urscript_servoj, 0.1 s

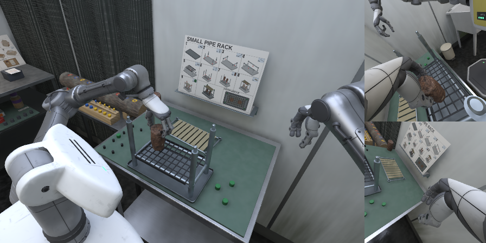R joints 91 86 -54 107 104 -78 20, 607 -333 337, -1 0 -100, 88 47 -1, 35, tips 14 25 134, 26 77 136, 6 76 135, -11 43 71. L joints 69 65 -33 123 115 -79 -13, 511 142 207, 1 0 -100, -1 100 0, 50, tips 13 -15 134, 26 -82 135, 7 -81 135, -11 -47 60. Torso joints 661. Base. Camera -1 -262 745, 69 40 -60, 52 -85 4
servoj([1.5827, 1.5052, -0.9414, 1.8744, 1.8135, -1.3569, 0.3475]) # right
rq_move(169) # right
set_thumb([0.014, 0.025, 0.134]) # right
set_index([0.026, 0.077, 0.136]) # right
set_middle([0.006, 0.076, 0.135]) # right
set_ring([-0.011, 0.043, 0.071]) # right
servoj([1.2056, 1.1351, -0.5837, 2.1421, 2.0065, -1.3756, -0.2340]) # left
rq_move(131) # left
set_thumb([0.013, -0.015, 0.134]) # left
set_index([0.026, -0.082, 0.135]) # left
set_middle([0.007, -0.081, 0.135]) # left
set_ring([-0.011, -0.047, 0.060]) # left
set_torso([0.661])
set_base([0.000, 0.000, 0.0000])

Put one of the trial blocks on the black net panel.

servoj([1.2067, 1.1317, -0.5857, 2.1337, 2.0100, -1.3801, -0.2365]) # left
rq_move(167) # left
set_thumb([0.012, -0.030, 0.132]) # left
set_index([0.025, -0.074, 0.134]) # left
set_middle([0.007, -0.075, 0.133]) # left
set_base([0.000, 0.000, 0.0001])
